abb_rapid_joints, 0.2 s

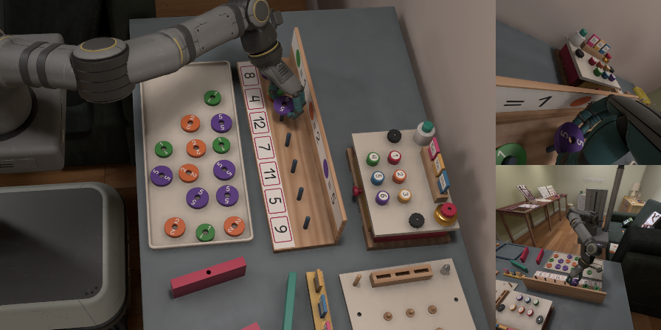R joints -147 -70 -111 81 76 -78 -80, 612 -5 77, 0 0 -100, 64 -76 0, 37, tips 12 15 105, 18 65 105, 3 64 105. Torso joints 496. Base. Camera 385 -813 1226, 10 50 -86, 99 -10 6
MoveAbsJ [-147.0,-69.6,-110.8,81.3,76.4,-77.9,-79.5], vmax, fine, tool0;
g_MoveTo 37.2;
Set_thumb [12.5,14.6,104.5];
Set_index [18.1,64.8,105.3];
Set_middle [2.9,63.9,104.9];
Set_torso [495.8];
Set_base [0.0,0.0,0.0];

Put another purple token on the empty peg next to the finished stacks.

MoveAbsJ [-147.8,-71.5,-112.4,81.4,74.7,-76.8,-77.7], vmax, fine, tool0;
g_MoveTo 22.2;
Set_thumb [13.3,24.0,102.8];
Set_index [17.0,56.5,104.2];
Set_middle [3.0,62.5,104.2];
Set_base [0.0,-0.1,0.0];
